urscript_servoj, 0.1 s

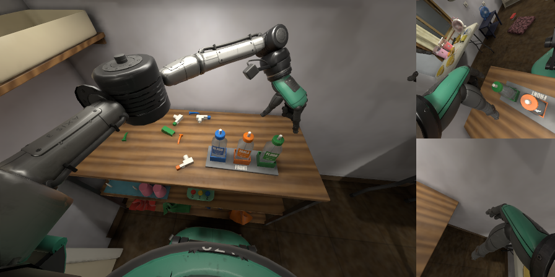R joints 68 88 -40 97 80 -77 18, 489 -498 351, 0 0 -100, 99 -17 0, 96, tips 15 -12 123, 21 106 124, 4 106 125, -13 107 122, -28 104 102. L joints 94 -7 -85 48 121 -80 -76, 466 -179 232, 3 -5 -100, 62 78 -2, 67, tips 15 9 124, 15 -102 125, 6 -44 74, -10 -40 66, -22 -39 59. Torso joints 259. Base. Camera 126 8 546, 62 8 -78, 11 -99 -1
servoj([1.1820, 1.5299, -0.6913, 1.6867, 1.3983, -1.3389, 0.3107]) # right
rq_move(0) # right
set_thumb([0.015, -0.012, 0.123]) # right
set_index([0.021, 0.106, 0.124]) # right
set_middle([0.004, 0.106, 0.125]) # right
set_ring([-0.013, 0.107, 0.122]) # right
set_little([-0.028, 0.104, 0.102]) # right
servoj([1.6456, -0.1244, -1.4772, 0.8463, 2.1085, -1.3909, -1.3314]) # left
rq_move(78) # left
set_thumb([0.015, 0.009, 0.124]) # left
set_index([0.015, -0.102, 0.125]) # left
set_middle([0.006, -0.044, 0.074]) # left
set_ring([-0.010, -0.040, 0.066]) # left
set_little([-0.022, -0.039, 0.059]) # left
set_torso([0.259])
set_base([0.000, 0.000, 0.0000])

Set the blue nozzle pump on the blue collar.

servoj([1.1837, 1.5265, -0.6902, 1.6850, 1.3954, -1.3425, 0.3106]) # right
servoj([1.6133, -0.0137, -1.4656, 0.8622, 2.1047, -1.3345, -1.4053]) # left
rq_move(79) # left
set_thumb([0.015, 0.009, 0.125]) # left
set_middle([0.006, -0.044, 0.075]) # left
set_little([-0.021, -0.039, 0.059]) # left
set_base([0.000, 0.000, 0.0001])
